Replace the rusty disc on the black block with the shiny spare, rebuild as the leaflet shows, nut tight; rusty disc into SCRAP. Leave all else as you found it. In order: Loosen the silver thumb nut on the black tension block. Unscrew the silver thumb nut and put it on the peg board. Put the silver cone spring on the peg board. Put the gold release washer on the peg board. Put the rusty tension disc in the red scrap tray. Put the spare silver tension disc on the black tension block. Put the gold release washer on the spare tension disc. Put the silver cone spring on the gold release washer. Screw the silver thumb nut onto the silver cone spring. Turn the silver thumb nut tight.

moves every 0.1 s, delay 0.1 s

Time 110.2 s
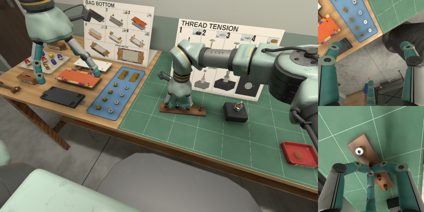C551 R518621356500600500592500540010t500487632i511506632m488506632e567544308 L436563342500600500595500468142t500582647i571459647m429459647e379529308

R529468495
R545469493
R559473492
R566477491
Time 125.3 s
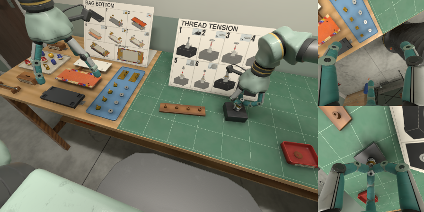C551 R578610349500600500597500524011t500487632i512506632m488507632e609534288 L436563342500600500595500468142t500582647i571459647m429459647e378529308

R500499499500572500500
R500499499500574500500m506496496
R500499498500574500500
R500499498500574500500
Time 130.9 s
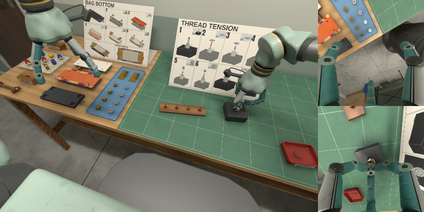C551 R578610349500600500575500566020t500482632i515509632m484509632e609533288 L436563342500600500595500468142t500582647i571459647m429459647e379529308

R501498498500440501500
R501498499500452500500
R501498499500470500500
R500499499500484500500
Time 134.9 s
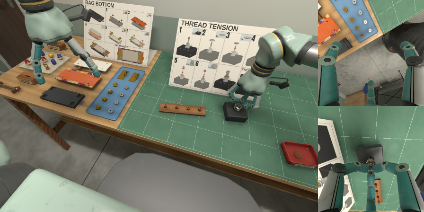C551 R578610349500600499422500437011t500487632i512506632m488507632e611541287 L436563342500600500595500468142t500582647i571459647m429459647e378529308

R501499499500571500500
R501499499500571500500
R501498499500571500500
R501498498500571500500
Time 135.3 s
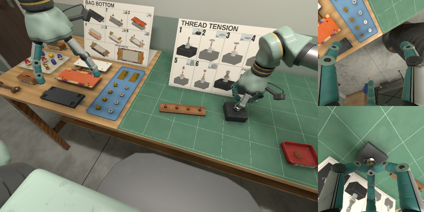C551 R578610349500600500401500511011t500487632i512506632m488507632e611545287 L436563342500600500595500468142t500582647i571459647m429459647e379529308

R501498498500571500500
R501499498500571500500
R501499498500566500500
R501498498500555500500
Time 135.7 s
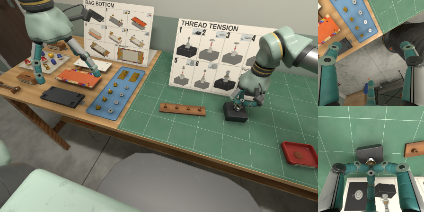C551 R578610349500600500438500578011t500487632i512506632m488507632e612548286 L436563342500600500595500468142t500582647i571459647m429459647e379529308

R501498498500539500500
R501498498500522500500
hold
hold
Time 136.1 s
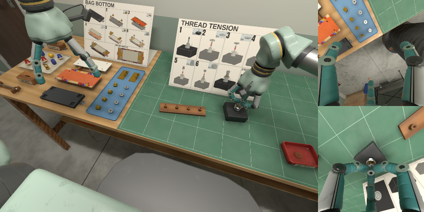C551 R578610349500600500476500597011t500487632i512506632m488507632e612551286 L436563342500600500595500468142t500582647i571459647m429459647e379529308

hold
hold
R500499498500489500500t500502499i497498498m502497498
R500499498500476500500t500499500i499500500m501500500
R500498498500457500500t500498500i501501500m499501500
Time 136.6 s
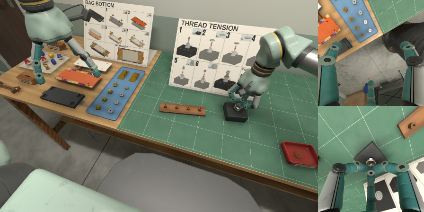C551 R578610349500600500476500597011t500487632i512507632m488507632e612551286 L436563342500600500595500468142t500582647i571459647m429459647e379529308

R501498498500443500500t500497500i503501500m498501500
R501499499501434500500t500497500m498501500
R500499499500431500500
R500499499500429500500m499501500
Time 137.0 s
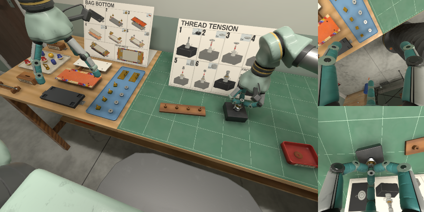C551 R578610349500600500429500571016t500484632i514508632m486508632e612548287 L436563342500600500595500468142t500582647i571459647m429459647e379529308

R500499499500429500500i501501500
R501499499500429500500t500499500m499501500
R500498499500429501500
R500498498500429501500
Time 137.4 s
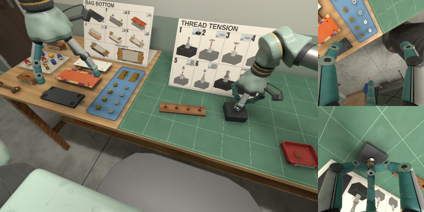C551 R578610349500600500400500500019t500482632i515509632m485509632e611544287 L436563342500600500595500468142t500582647i571459647m429459647e379529308

R500498498500429500500
R500499499501429500500
R500499498500429500500
R501499499500429500500
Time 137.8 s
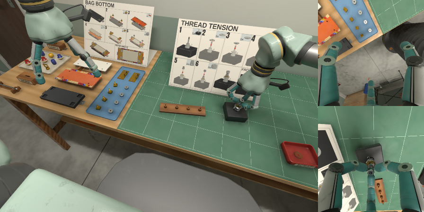C551 R578610349500600500430500429020t500482632i515509632m485509632e611541287 L436563342500600500595500468142t500582647i571459647m429459647e379529308

R501499498500429500500
R501499499500429500500
R501498499500429501500
R501498499500429500500
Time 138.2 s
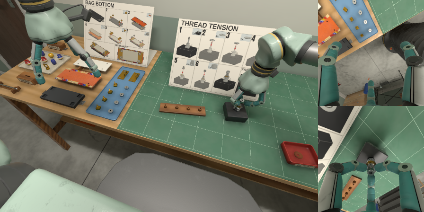C551 R578610349500600500501500400020t500482632i515509632m485509632e610538287 L436563342500600500595500468142t500582647i571459647m429459647e379529308

R501499498500429501500
R500499498500429500500
R500499498500429501500
R500499499500429500500
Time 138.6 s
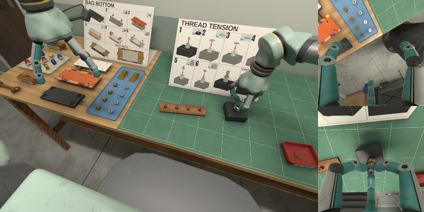C551 R578610349500600500572500431020t500482632i515509632m485509632e610536287 L436563342500600500595500468142t500582647i571459647m429459647e379529308

R501499499500428500500
R501498499501428500500
R501498498500429501500
R500498498500429501500
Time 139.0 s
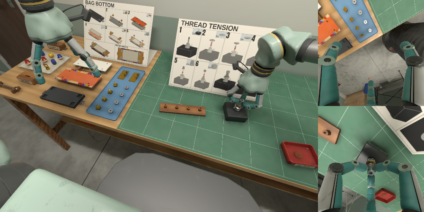C551 R578610349501600500600499503020t500482632i515509632m485509632e609534287 L436563342500600500595500468142t500582647i571459647m429459647e379529308

R500499499500429500500
R500499499500429500500
R500499499500431500500
R501499499500440500500
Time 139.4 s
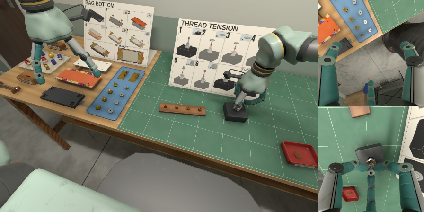C551 R578610349500600500568500573020t500482632i515509632m485509632e608533288 L436563342500600500595500468142t500582647i571459647m429459647e379529308

R501499499500452500500
R501499498500470500500
hold
hold
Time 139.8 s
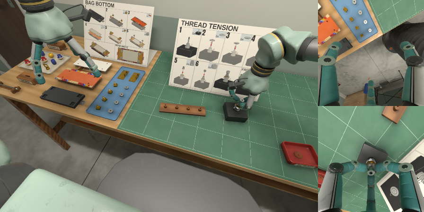C551 R578610349500600500516500599020t500482632i515509632m485509632e608532288 L436563342500600500595500468142t500582647i571459647m429459647e379529308

hold
hold
Rt500504500i497498500m503498500
Rt500505500i496498500m504497500
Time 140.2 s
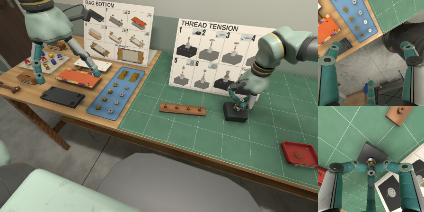C551 R578610349500600500512500599020t500482632i515509632m485509632e608532288 L436563342500600500595500468142t500582647i571459647m429459647e379529308

hold
Rt500504500i496498500m504497500
Rt500499500i499499499m501500499
Rt500501498i497498497m503498497
Rt500503497i494496495m506497495
Rt500505497i493496495m507496495
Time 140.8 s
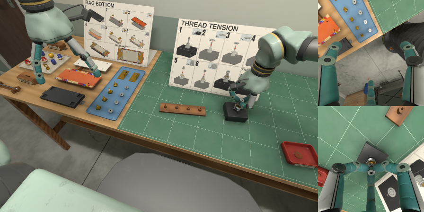C551 R578610349500600500512500599013t500485632i513507633m488507633e608532288 L436563342500600500595500468142t500582647i571459647m429459647e379529308

R500498499500501500500
R500498499500510500500
R500498499500523500500
R500498499501541500500
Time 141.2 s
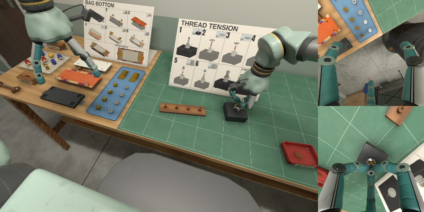C551 R578610349500600500514500599011t500486632i512506632m489506632e608532288 L436563342500600500595500468142t500582647i571459647m429459647e379529308

R500498498501556500500
R500498498501565500500
R501498498500569500500
R501498499500571500500
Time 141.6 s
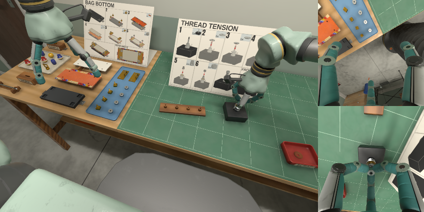C551 R578610349500600500562500578011t500487632i512506632m489507632e608532287 L436563342500600500595500468142t500582647i571459647m429459647e378529308

R500498499500571500500
R500498498500572500500
R500498498501571500500
R500498498501571500500
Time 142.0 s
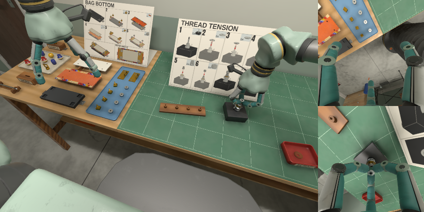C551 R578610349500600500599500511011t500486632i512506632m489507632e609534287 L436563342500600500595500468142t500582647i571459647m429459647e379529308

R500498498500571500500
R501498498500571500500
R501498499500571500500
R501498498500571500500i493499496m505495496
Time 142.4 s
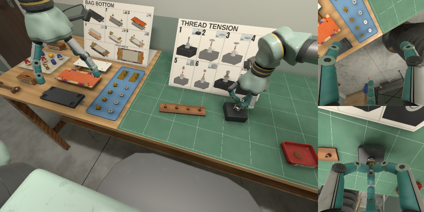C551 R578610349500600500578500437011t500486632i512506632m489507632e609536287 L435563342500600500595500468142t500582647i571459647m429459647e378529308

R500498498500572500500
R500498498500572500500
R500498498500571500500
R500498498500571500500
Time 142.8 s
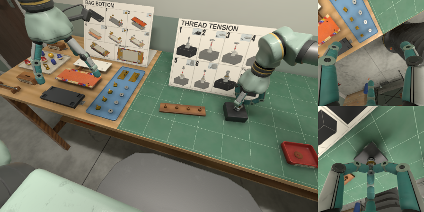C551 R578610349500600500509500400011t500486632i512507632m488506632e610538287 L436563342500600500595500468142t500582647i571459647m429459647e378529308

R500498498500571500500
R500498499500571500500e500514502
R500498499500571500500
R500498499500571500500
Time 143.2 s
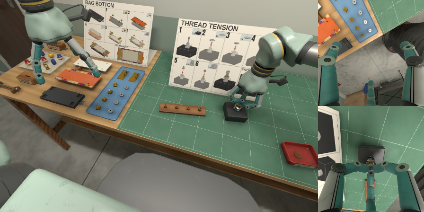C551 R578610349500600500436500423011t500486632i511507632m488506632e611541287 L435563342500600500595500468142t500582647i571459647m429459647e378529308

R500498498500571500500
R500498498500571500500
R500498498500571500500i494497496m506497496
R500499499500571500500
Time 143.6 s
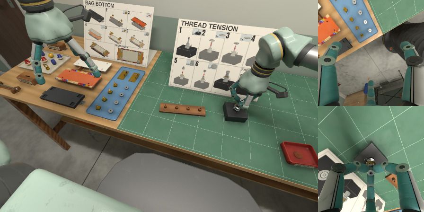C551 R578611349500600500400500491011t500486632i511507632m488506632e612545287 L435563342500600500595500468142t500582647i571459647m429459647e378529308

R500498499500571500500
R501498499500572500500
R501498499500570500500
R501498498500561500500
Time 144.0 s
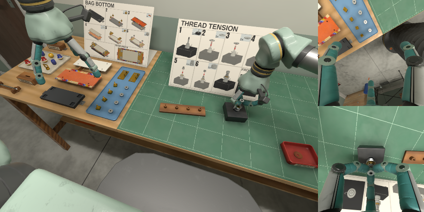C551 R578611349500600500424500565011t500486632i512506632m488506632e612549287 L435563342500600500595500468142t500582647i571459647m429459647e378529308

R500499498500548500500
R500498499500530500500
hold
hold
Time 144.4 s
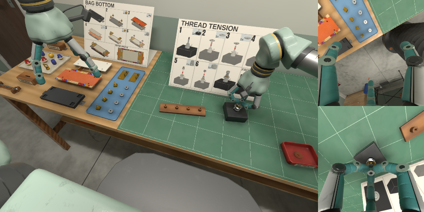C551 R578611349500600500473500596011t500486632i512506632m488506632e612552286 L436563342500600500595500468142t500582647i571459647m429459647e378529308

hold
hold
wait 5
R500498499500489500500t500502498i497499498m503498498
R500498499500476500500t500501500i499500500m501500500
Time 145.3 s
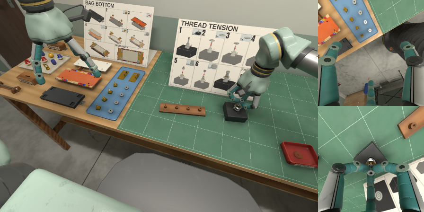C551 R578611349500600500477500597011t500486632i512506632m488506632e612552287 L435563342500600500595500468142t500582647i571459647m429459647e378529308

R500498499500458500500t500498500i501501500m499501500
R500498498500444500500t500497500i503501500m498502500
R500498499500435500500m498502499
R501499498500431500500i502501500
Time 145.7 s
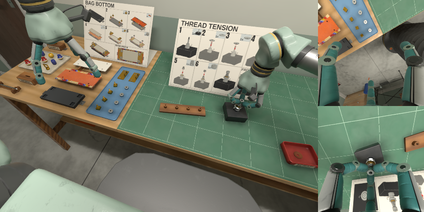C551 R578610349500600500436500577015t500484632i513507632m486507632e612550287 L435563342500600500595500468142t500582647i571459647m429459647e378529308

R501499499500430500500m499501500
R501499498500429500500t500499500i501501500
R500499498500429500500
R500498498500429500500m499501501
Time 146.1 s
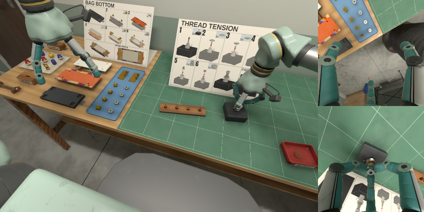C551 R578611349500600500400500510018t500482632i515508632m485508632e611546287 L436563342500600500595500468142t500582647i571459647m429459647e379529308

R500498499500429500500
R501498499500429501500
R501499499500429501500
R501499498500429500500
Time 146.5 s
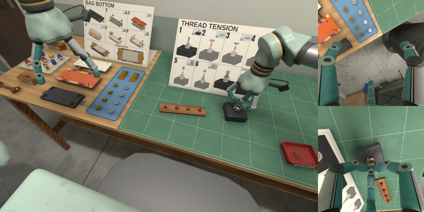C551 R578610349500600500423500436020t500482632i515509632m484509633e611542287 L436563342500600500595500468142t500582647i571459647m429459647e379529308

R500499499501429500500
R500499498500429500500
R500499499500429500500t500500501
R501499498500429500500
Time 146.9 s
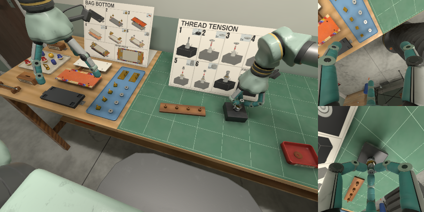C551 R578611349500600500491500400020t500482632i515509632m484509633e610539287 L436563342500600500595500468142t500582647i571459647m429459647e378529308

R501498499500429500500
R501499498500428501500
R501498499500428500500
R501498499500429501500
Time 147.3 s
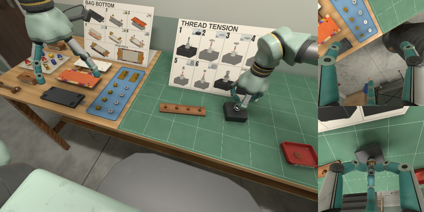C551 R578611349500600500565499424020t500482633i515509632m484509633e610537287 L436563342500600500595500468142t500582647i571459647m429459647e379529308

R500498499500429500500
R500499498500429500500
R500499498501429500500
R501499498500429501500
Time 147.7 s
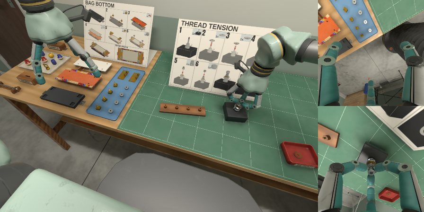C551 R578610349500600500600500493020t500482633i515509632m484509633e609535288 L436563342500600500595500468142t500582647i571459647m429459647e379529308

R501499499500429501500
R501499499500429500500
R500499499500429500500
R500499498500431500500
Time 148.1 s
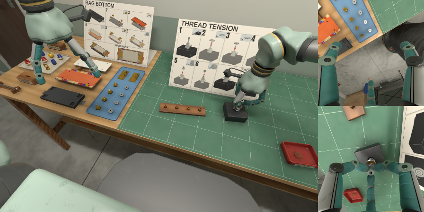C551 R578610349500600500575500566020t500482633i515509632m484509633e609533288 L436563342500600500595500468142t500582647i571459647m429459647e378529308

R500498499500440500500
R501499499500452500500
R501499499500470500500
R501499498500484500500
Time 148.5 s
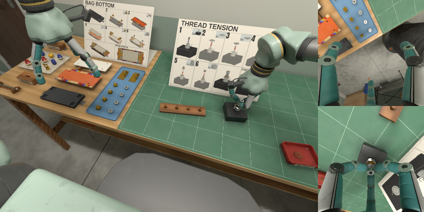C551 R578610349500600500520500598020t500482633i515509632m484509633e608532288 L436563342500600500595500468142t500582647i571459647m429459647e379529308

hold
R500498498
hold
hold
Rt500505500i496498501m505497500
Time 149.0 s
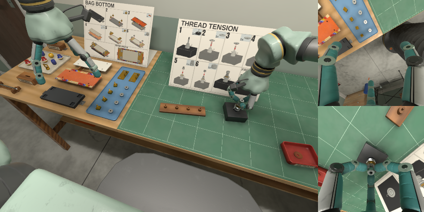C551 R578610349500600500511500599020t500482633i515509632m484509633e608532288 L436563342500600500595500468142t500582647i571459647m429459647e379529308

hold
Rt500505500
Rt500500499i495497499m500500499
Rt500501498i498499498m503498498
Rt500503497i495497496m506497496
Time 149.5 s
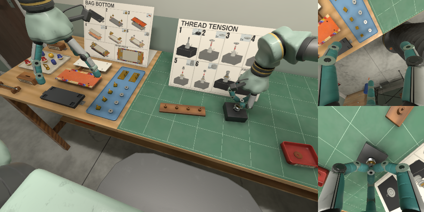C551 R578610349500600500511500599013t500485633i512507633m487508633e608532288 L436563342500600500595500468142t500582647i571459647m429459647e378529308

Rt500504498m507496496
Rt500504498
R500499498500506500500
R500499498500517500500
R500499499500533500500
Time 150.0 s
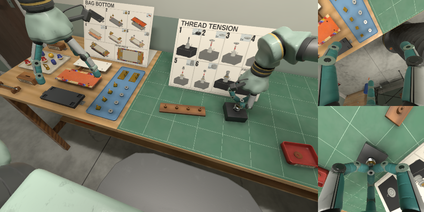C551 R578610349500600500514500599011t500486632i511506632m488507633e608532288 L436563342500600500595500468142t500582647i571459647m429459647e378529308

R500499499500549500500
R500499499501561500500
R500499498501568500500
R500499498501570500500t500504498i494497496m506495496
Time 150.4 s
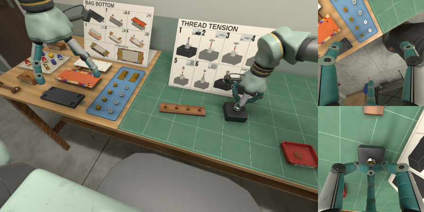C551 R578610349500600500562500578011t500486632i511506632m488507633e608533288 L435563342500600500595500468142t500582647i571459647m429459647e378529308

R500499498500571500500t500505497m507495495
R500499499500571500500i493497495
R500499499500571500500
R500499499500571500500
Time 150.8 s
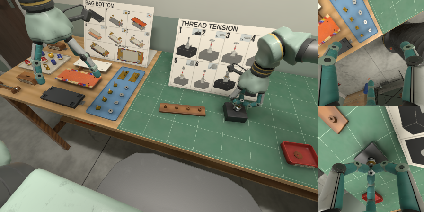C551 R578611349500600500599500511011t500487632i511506632m488507633e609534288 L435563342500600500595500468142t500582647i571459647m429459647e378529308

R500498498500571500500
R501498498500571500500
R500499499500571500500
R500499499501571500500
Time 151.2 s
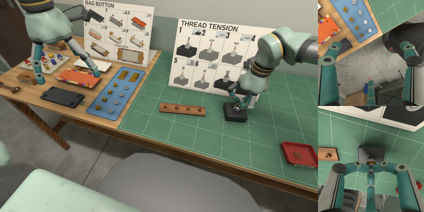C551 R578611349500600500578500437011t500487632i512506632m488507632e609536287 L435563342500600500595500468142t500582647i571459647m429459647e378529308

R500499498500572500500
R500498498500571500500
R500499498500571500500
R500499499500571499500
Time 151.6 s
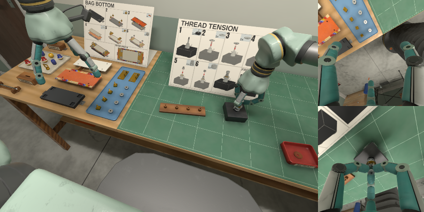C551 R578611349500600500510500400010t500487632i512506632m489507632e610538287 L435563342500600500595500468142t500582647i571459647m429459647e378529308

R500499498500571499500
R500498499500571500500
R500498498500571500500
R500499499500572500500
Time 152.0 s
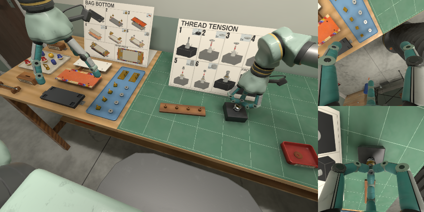C551 R578611349500600500436500423010t500487632i512506632m489506632e611540287 L436563342500600500595500468142t500582647i571459647m429459647e378529308

R500499498500572500500
R500499499500571500500
R500499498500571500500
R500498498500571500500
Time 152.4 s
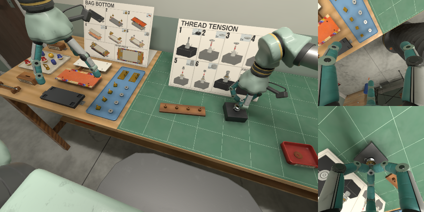C551 R578611349500600500400500492010t500486632i512506632m488506632e611543287 L435563342500600500595500468142t500582647i571459647m429459647e378529308

R500498498500571500500
R500499498500571500500
R500499498500571500500
R500499498500565500500
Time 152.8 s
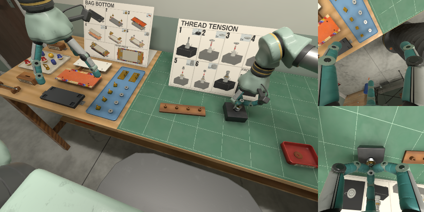C551 R578611349500600500424500565010t500486632i511506632m488506632e612547287 L435563342500600500595500468142t500582647i571459647m429459647e378529308

R500499499500555500500
R500498499500539500500
R500498499500523500500
Rt500504498
